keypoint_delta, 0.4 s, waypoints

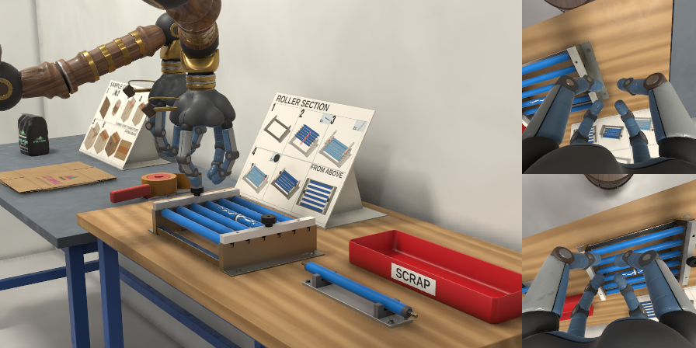R -124 400 1711, 0 100 0, 49 0 87, 41, tips 0 -34 177, 27 0 177, 0 27 177, -27 0 177. L -211 401 2013, 0 100 0, -88 0 48, 45, tips 0 35 178, 30 0 178, 0 -30 178, -30 0 178. Base. Camera 582, -1 23 97, 100 2 0

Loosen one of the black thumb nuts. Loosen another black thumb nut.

R498500502498500496502500504t500501501i505500503m500505503r495500503 L498500502497500502505500498t500498501i503500501m500497501r497500501 B514472521
